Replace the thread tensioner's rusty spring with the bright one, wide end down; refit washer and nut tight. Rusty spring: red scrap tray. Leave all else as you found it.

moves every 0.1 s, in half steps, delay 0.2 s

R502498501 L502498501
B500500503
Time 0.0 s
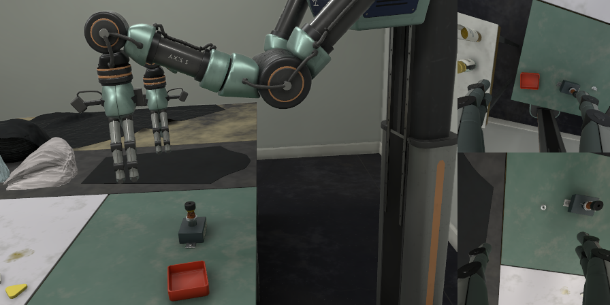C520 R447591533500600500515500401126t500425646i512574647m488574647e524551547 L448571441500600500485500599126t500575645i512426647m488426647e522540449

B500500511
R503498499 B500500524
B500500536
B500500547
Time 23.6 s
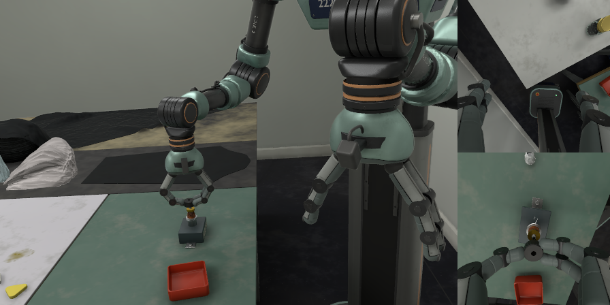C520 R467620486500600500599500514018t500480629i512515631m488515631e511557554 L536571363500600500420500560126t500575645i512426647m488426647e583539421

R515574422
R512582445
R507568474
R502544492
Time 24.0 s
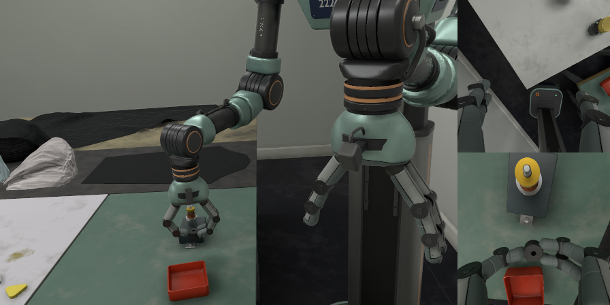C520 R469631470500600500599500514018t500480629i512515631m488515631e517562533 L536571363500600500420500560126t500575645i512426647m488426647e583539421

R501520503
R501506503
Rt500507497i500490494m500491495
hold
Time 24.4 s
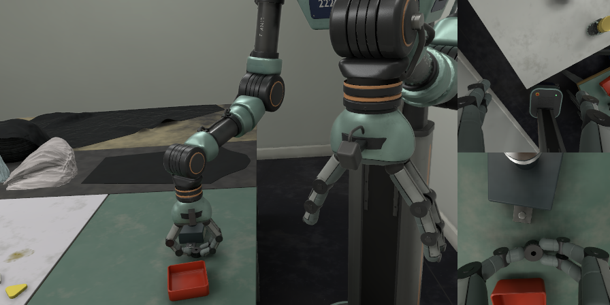C520 R470642467500600500599500514018t500480629i512515631m488515631e518561527 L536571363500600500420500560126t500575645i512426647m488426647e583540421

hold
R499502502
R499508502
R502510501
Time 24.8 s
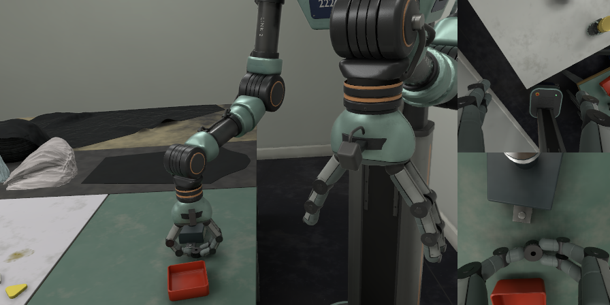C520 R470642466500600500599500514018t500480629i512515631m488515631e518561527 L536571363500600500420500560126t500575645i512426647m488426647e583540421

R502498501
hold
hold
hold
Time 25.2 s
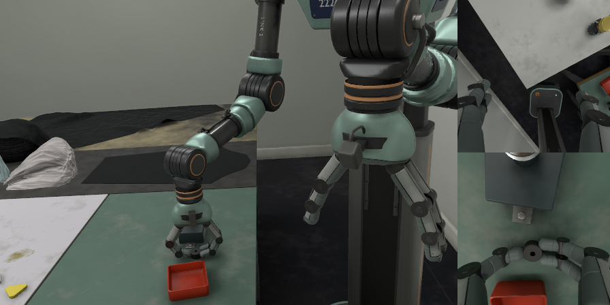C520 R470643466500600500599500514018t500479629i512515630m488514630e517561527 L536571363500600500420500560126t500575645i512426647m488426647e583540421

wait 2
Ri500492496m500492496
R502498501500498500500t500504499i500496498m500496498
Rt500499500i500501500m500501500
R502498501500500500500t500498500i500502500m500502500
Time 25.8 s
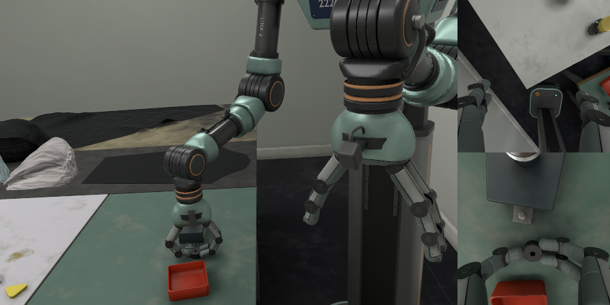C520 R470643466500600500599500514018t500479629i512515630m488514630e517561527 L536571363500600500420500560126t500575645i512426647m488426647e583540421

R502498501500502500500t500497500i500503500m500503500
Rt500496500i500504500m500504500
R502496501t500499500i500502500m500502500
R501482503i500504500m500504500
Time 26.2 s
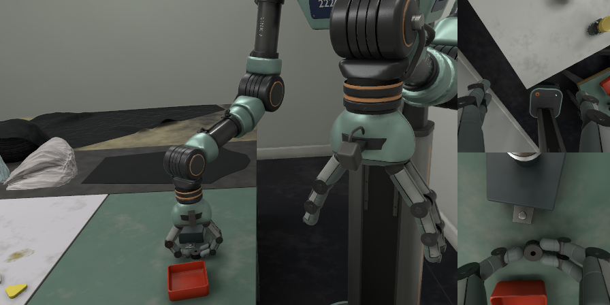C520 R470643466500600500599500514021t500478629i512516631m488516630e517561527 L536571363500600500420500560126t500575645i512426647m488426647e583540421

R502464505
R497448523t500501500m500503500
R495438543
R491432568
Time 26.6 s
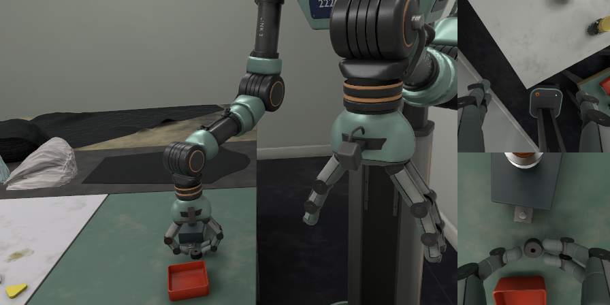C520 R470639467500600500599500514027t500476629i512520631m488520630e518562528 L536571363500600500420500560126t500575645i512426647m488426647e583540421

R489424583
R489430587
R490440581
R492468557
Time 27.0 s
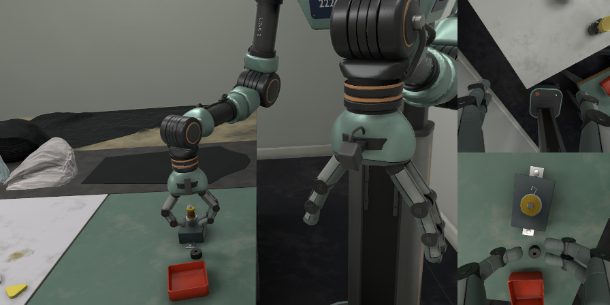C520 R468626479500600500599500514028t500477629i512522631m488521631e515560543 L536571363500600500420500560126t500575645i512426647m488426647e583540421

R495490534
R500502513
hold
hold
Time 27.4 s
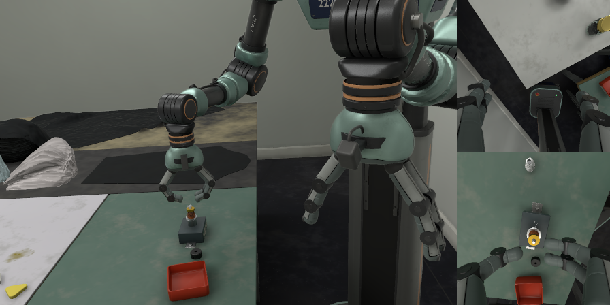C520 R466619491500600500599500514028t500477629i512522631m488522631e509555558 L536571363500600500420500560126t500575645i512426647m488426647e583539421

hold
R502512501
R502526501500498500500
R503530499
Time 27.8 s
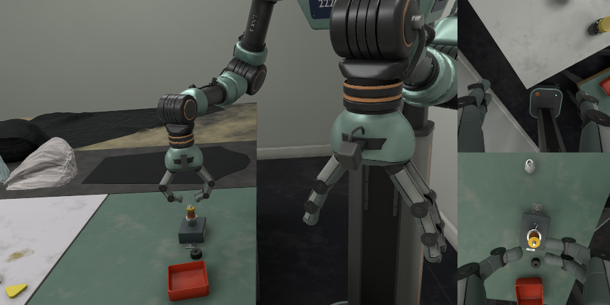C520 R466619491500600500599500514028t500477629i512522631m488522631e509555559 L536571363500600500420500560126t500575645i512426647m488426647e583539421

R503522499t500505501i500496500m500496500
R502510501t500506501i500495500m500495500
R502502501i500495500m500495500
Rt500504500i500495500m500495500
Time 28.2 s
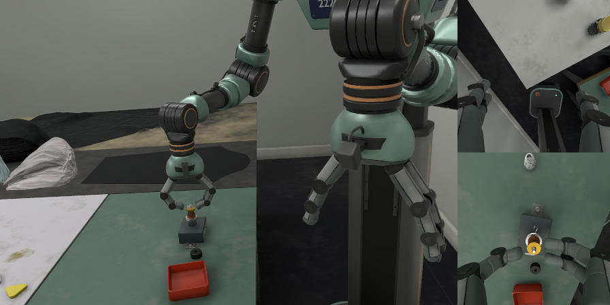C520 R466624491500600500599500515027t500477629i512521631m488521631e511556557 L536571363500600500420500560126t500575645i512426647m488426647e583539421

Ri500495500m500495500
Rt500503500i500495500m500495500
Rt500503500i500495500m500495500
Rt500504500i500495500m500495500
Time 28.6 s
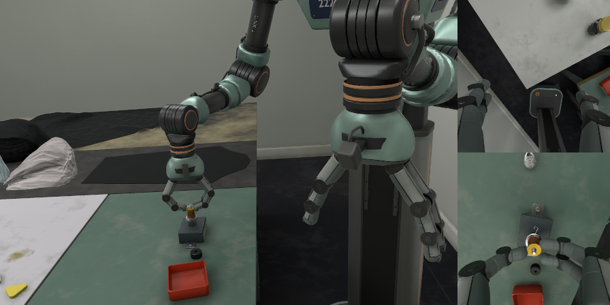C520 R466625491500600500599500515015t500483630i512515631m488515631e511556557 L536571363500600500420500560126t500575645i512426647m488426647e583539421

Rt500500499i500499499m500499499
Rt500502498i500498498m500498498
Rt500504496i500496497m500497497
Ri500497498
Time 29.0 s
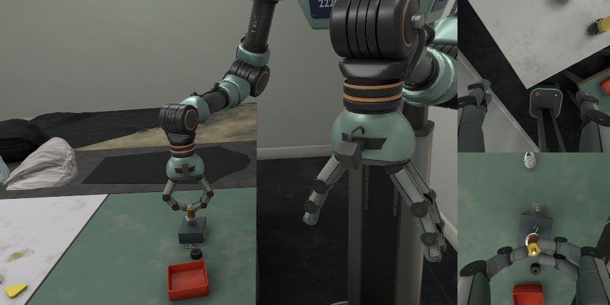C520 R466625491500600500599500515011t500484631i512512632m488512632e511556557 L536571363500600500420500560126t500575645i512426647m488426647e583539421

Rt500505497i500495498m500496498
hold
R502492501t500505498
R502480501
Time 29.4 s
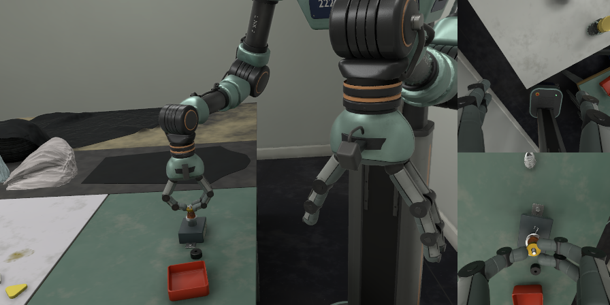C520 R466625491500600500599500515011t500484629i512512631m488512630e511556557 L536571363500600500420500560126t500575645i512426647m488426647e583539421

R503470504
R504468505t500504498i500497498m500497499
R509480521
R519496544
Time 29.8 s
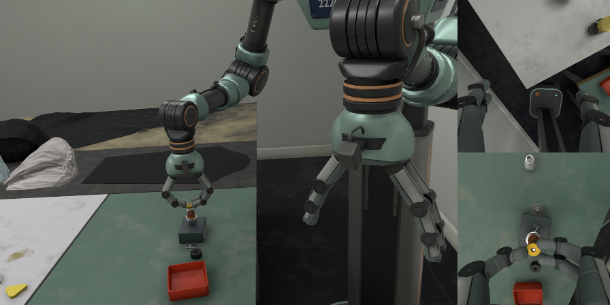C520 R466622491500600500599500515011t500484630i512512631m488512630e510555558 L536571363500600500420500560126t500575645i512426647m488426647e583539421

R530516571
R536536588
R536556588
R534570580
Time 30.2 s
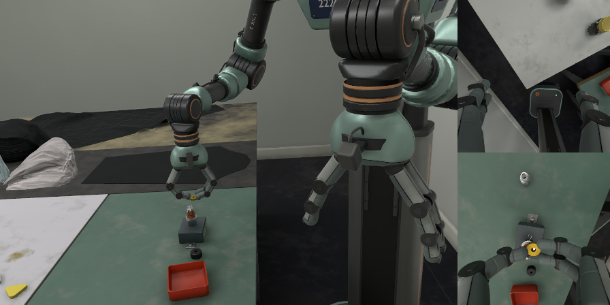C520 R469621499500600500599500515011t500484630i512512631m488512631e509551568 L536571363500600500420500560126t500575645i512426647m488426647e583539421

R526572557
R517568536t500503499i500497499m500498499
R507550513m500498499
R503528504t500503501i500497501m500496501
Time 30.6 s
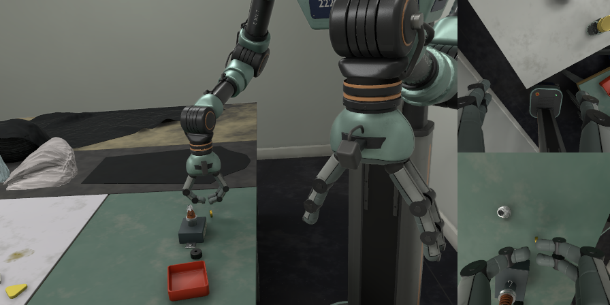C520 R476634515500600500599500515006t500487628i512510629m488510630e514546578 L536571363500600500420500560126t500575645i512426647m488426647e583539421

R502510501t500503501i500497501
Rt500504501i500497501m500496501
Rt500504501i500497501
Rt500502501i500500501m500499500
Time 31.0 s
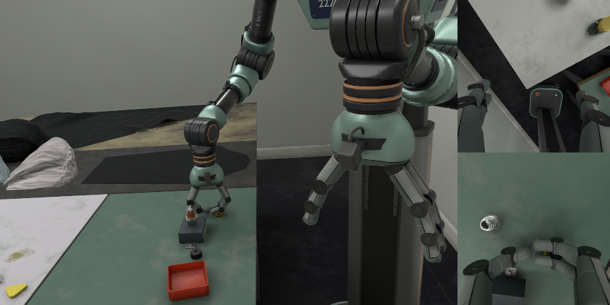C520 R476642517500600500599500515000t500490629i512507630m488507630e517548576 L536571363500600500420500560126t500575645i512426647m488426647e583539421

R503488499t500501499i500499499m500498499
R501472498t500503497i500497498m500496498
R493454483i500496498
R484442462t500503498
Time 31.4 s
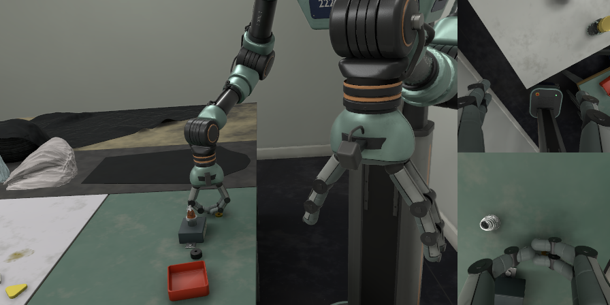C520 R476642517500600500599500515000t500493630i512505631m488505631e517548576 L536571363500600500420500560126t500575645i512426647m488426647e583539421

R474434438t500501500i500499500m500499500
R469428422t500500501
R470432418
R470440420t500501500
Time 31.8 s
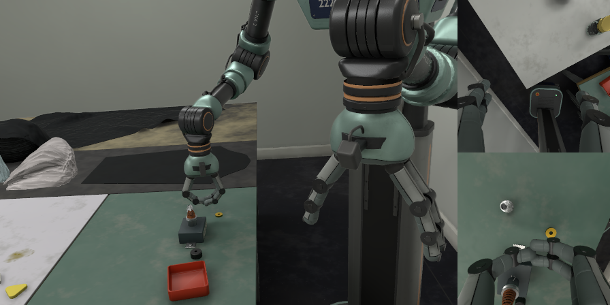C520 R473630510500600500599500515000t500494628i512503630m488503630e513548575 L536571363500600500420500560126t500575645i512426647m488426647e583539421

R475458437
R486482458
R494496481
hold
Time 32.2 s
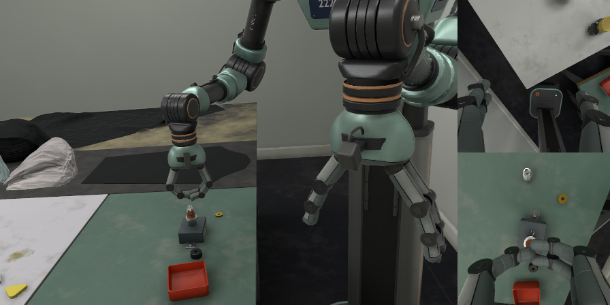C520 R467619494500600500599500515000t500494629i512503630m488503630e508553562 L536571363500600500420500560126t500575645i512426647m488426647e583539421

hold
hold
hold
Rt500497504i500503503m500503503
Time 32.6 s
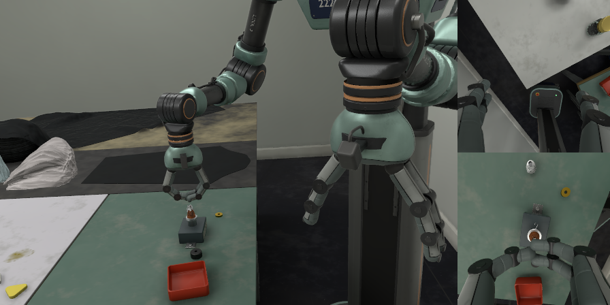C520 R466618491500600500599500515000t500494629i512503630m488503630e508555559 L536571363500600500420500560126t500575645i512426647m488426647e583540421

Rt500480515i500521515m500520515
Rt500456520i500545520m500542520
Rt500439513i500560514m500555515
Rt500451503i500549504m500545505
Rt500470496i500532496m500531497
